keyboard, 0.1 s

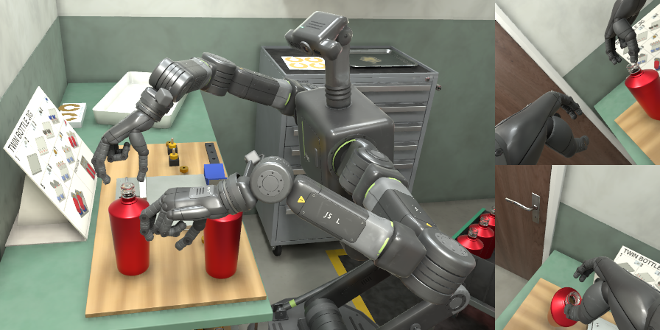R -233 508 901, 4 96 -26, -98 -1 -19, 53, tips 15 13 124, 24 80 125, 6 81 125, -10 40 66, -21 39 59. L -118 523 717, -42 91 -1, 91 42 2, 40, tips 15 -19 124, 24 -75 126, 7 -74 125, -10 -40 66, -21 -39 59. Base. Camera 762, 2 46 89, 100 -5 0

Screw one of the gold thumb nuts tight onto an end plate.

R> d10 r1 w5 i1 q2 x3 thumb 0 3 0 index 0 -3 0 middle 0 -3 0
